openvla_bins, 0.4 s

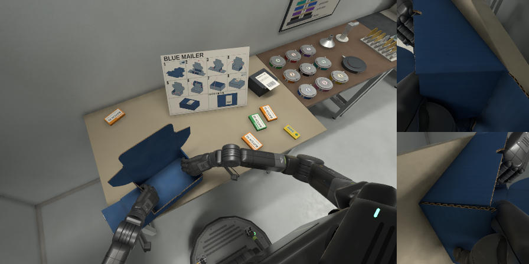R -33 140 906, -41 -9 91, -78 55 -30, 9, tips 15 43 123, 21 67 124, 4 66 125, -13 65 121, -28 65 109. L -220 261 850, -44 -9 90, -77 54 -32, 0, tips 10 -43 122, 18 -56 125, 4 -53 126, -13 -51 122, -28 -51 109. Base. Camera 885, 1 -51 -86

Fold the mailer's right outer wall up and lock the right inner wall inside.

128 133 136 130 129 127 0 129 129 127 128 128 128 128 128 128 128 128 128 128 128 128 128 128 128 128 128 128 0 128 128 128 128 128 128 128 128 128 128 128 128 128 128 128 128 128 128
